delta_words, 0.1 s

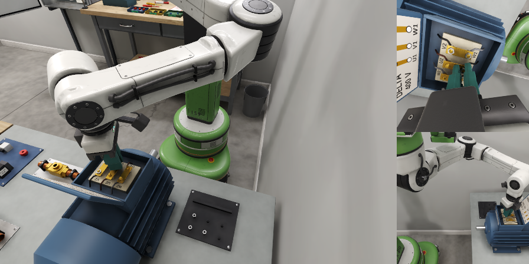R -197 403 295, 0 100 1, -17 -1 99, 9. Base. Camera 664, 0 71 70, 100 0 0

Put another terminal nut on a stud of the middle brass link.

R right 1 up 1 cw 30 close 9 B500500500
